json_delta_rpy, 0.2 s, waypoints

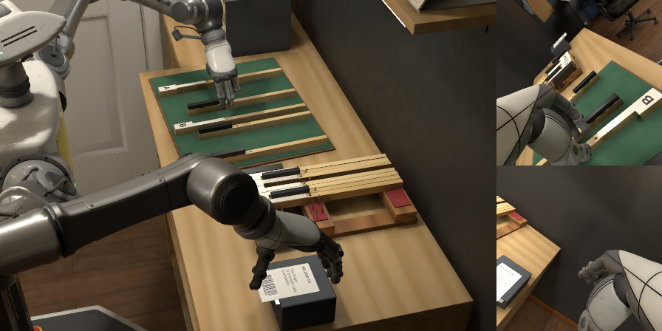R 471 -512 287, 0 0 -100, 100 0 0, 104, tips 9 -10 133, 25 112 135, 7 113 135, -11 113 131. L 524 302 83, 15 0 -99, -8 100 -1, 17, tips 16 -34 134, 26 -67 136, 7 -67 135, -11 -44 71. Base. Camera 228 -1284 1152, 17 76 -63, 97 -23 -1

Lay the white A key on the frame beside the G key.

{"right": {"position": {"x": 0.0, "y": -0.1, "z": -0.1}, "rotation": {"roll": -0.1, "pitch": 0.0, "yaw": 0.0}}, "left": {"position": {"x": -12.0, "y": 54.4, "z": -5.8}, "rotation": {"roll": 0.3, "pitch": 0.4, "yaw": 0.0}, "thumb": {"thumb_x": 0.3, "thumb_y": 0.0, "thumb_z": 0.1}, "index": {"index_x": 0.0, "index_y": 0.1, "index_z": 0.0}, "ring": {"ring_x": 0.0, "ring_y": 0.0, "ring_z": 0.1}}, "base": {"forward": -0.1, "left": -0.2, "turn_left": 0.0}}
